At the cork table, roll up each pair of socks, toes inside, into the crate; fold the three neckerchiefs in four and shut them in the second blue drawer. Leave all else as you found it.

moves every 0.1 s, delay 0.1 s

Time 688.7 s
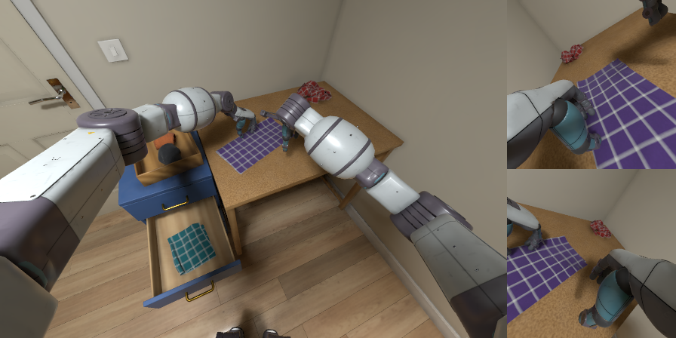C552 R536643404500600500545500589074t521511653i530606654m506605654e603612299 L490667447500600500426500432044t521474653i530410655m506410654e417577337 E503552

L500503500
L500503500
L500504500
hold
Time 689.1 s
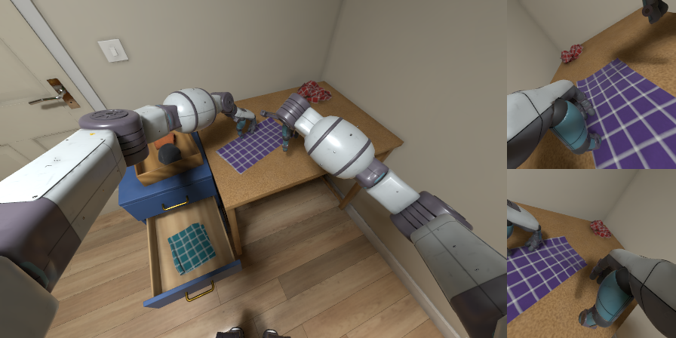C552 R536643405500600500545500589074t521511653i530606654m506605654e603612299 L490667447501600500426501432044t521474653i530410655m506410654e417577337 E503552

hold
L499504500i500499500
hold
Lt500500501
Lt500497500i500502500m500503500
Lt500494500i500504500m500502500
L500503500t501486498i500509499m500505499
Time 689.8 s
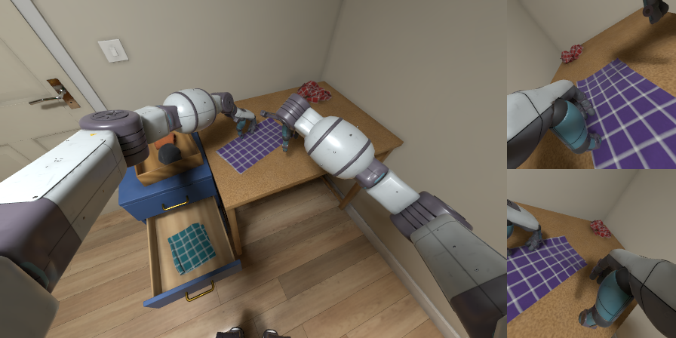C552 R536643405500600500545500589074t521511653i530606654m506605654e603612300 L490667447501600500426501432043t521474653i530410654m506410654e417578337 E503552

Lt502482496i500512497m500506498
Lt502479494i500516496m500508498
L498503500t501486496m500507499
L499502500t501489497i500510498m500506499
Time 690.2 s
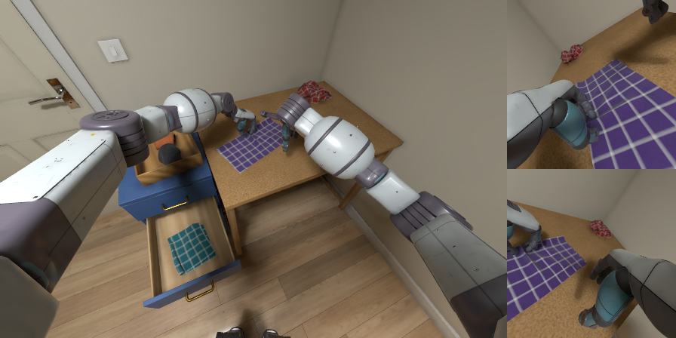C552 R536643404500600500545500589074t521511653i530606654m506605654e603612299 L491668447501600500426501432017t523456650i530421652m506417653e417578337 E503552

Lm500505500
L500502500t500497500i500503500
L499503500t499500501i500501501
Lt499503502i500499502m500502501
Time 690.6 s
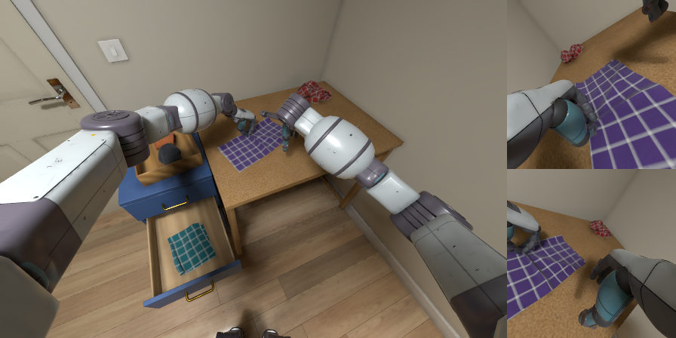C552 R536643405500600500545500589074t521511653i530606654m506605654e603612299 L490668447501600500426501432003t523449648i530429651m506422652e418578337 E503552

Lt499505502i500498502
L499504499t499506502i500497502
Lt499506502m500501501
Li500496502
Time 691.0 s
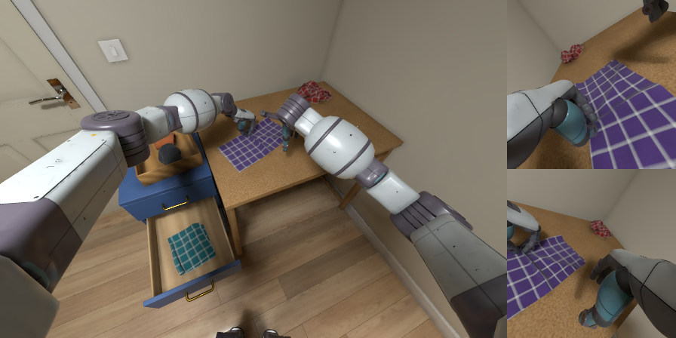C552 R536643405500600500545500589074t521511653i530606654m506605654e603612299 L490668447501600501426501432007t522453650i530429652m506423653e418578337 E503552

Lt500504502i500495502m500500501
L499504500i500497502m500501501
Lt500501501i500497501m500500501
Lt500494498i500502499m500503499
Lt501489497i500505498m500504498
L499504500t502482495i500510497m500507498
